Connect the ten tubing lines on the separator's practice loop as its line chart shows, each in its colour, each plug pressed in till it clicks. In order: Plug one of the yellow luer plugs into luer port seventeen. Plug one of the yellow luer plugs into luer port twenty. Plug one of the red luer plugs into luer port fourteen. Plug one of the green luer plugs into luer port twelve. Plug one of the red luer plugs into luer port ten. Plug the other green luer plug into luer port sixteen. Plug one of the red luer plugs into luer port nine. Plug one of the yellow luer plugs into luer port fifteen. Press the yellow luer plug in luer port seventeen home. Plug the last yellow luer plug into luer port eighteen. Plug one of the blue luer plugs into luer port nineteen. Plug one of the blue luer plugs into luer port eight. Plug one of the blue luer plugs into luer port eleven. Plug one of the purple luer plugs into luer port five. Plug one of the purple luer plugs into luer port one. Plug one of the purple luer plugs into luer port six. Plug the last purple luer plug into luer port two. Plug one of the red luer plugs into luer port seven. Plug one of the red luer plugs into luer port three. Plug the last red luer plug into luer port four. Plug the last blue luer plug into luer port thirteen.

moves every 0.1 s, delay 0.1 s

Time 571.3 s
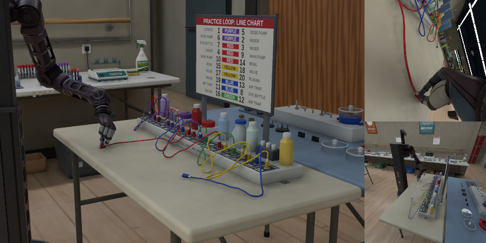C513 R424632707473590466567492426000t508532602i514545605m505536559r492535552l482533547e360573764

R498502500t505487502m500500502
Rt506489502i499505500m500500501r500500501
Rt504495501
Rt500501500
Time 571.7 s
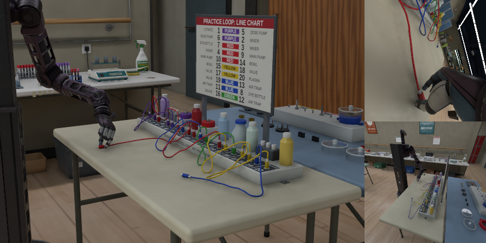C513 R423633707472590466567493426015t513519605i513557606m505536562r492534555l482532550e360573764

hold
hold
hold
hold
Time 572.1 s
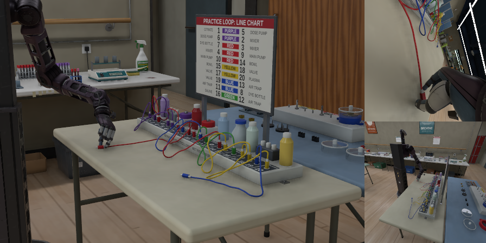C513 R423633707473590466567493426014t513520604i513557605m505536562r492534555l482532550e360573764

hold
hold
hold
hold
